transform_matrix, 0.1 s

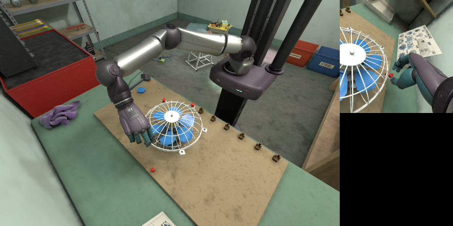R 663 -9 166, 2 10 -99, 17 98 10, 21, tips 15 29 124, 24 65 125, 7 65 125, -10 40 66, -21 39 60. Base. Camera 795 263 626, -45 -48 -76, -70 71 -3
matrix: -0.985 0.173 0.024 0.663 0.175 0.980 0.098 -0.009 -0.007 0.100 -0.995 0.166; gripper: 0.021; thumb: 0.015 0.029 0.124; index: 0.024 0.065 0.125; middle: 0.007 0.065 0.125; ring: -0.010 0.040 0.066; little: -0.021 0.039 0.060
base: 0.000 0.000 0.000

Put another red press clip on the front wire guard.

matrix: -0.987 0.160 0.025 0.665 0.162 0.982 0.095 -0.005 -0.010 0.098 -0.995 0.167; gripper: 0.022; index: 0.024 0.066 0.125; middle: 0.006 0.066 0.125; ring: -0.010 0.040 0.065
